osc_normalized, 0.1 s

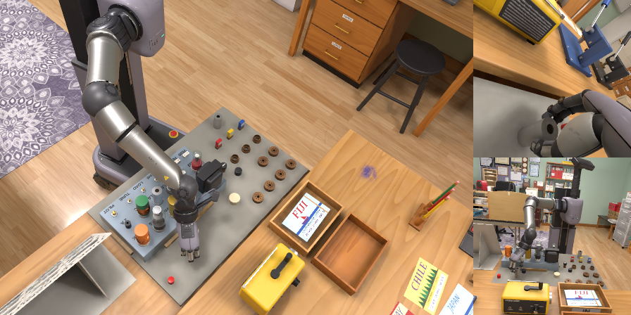R 549 -506 59, 0 0 -100, 58 -82 0, 25, tips 13 19 104, 20 57 105, 5 57 105, -8 34 56. Base. Camera 733 -843 1089, -17 54 -82, 89 44 11

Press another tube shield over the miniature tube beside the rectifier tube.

[0.001, 0.000, 0.023, 0.000, 0.000, 0.000, 0.80, 0.000, 0.018, -0.007, 0.000, -0.011, -0.008, 0.000, -0.011, -0.001, 0.000, 0.000, 0.000, 0.000, 0.000, 0.000]
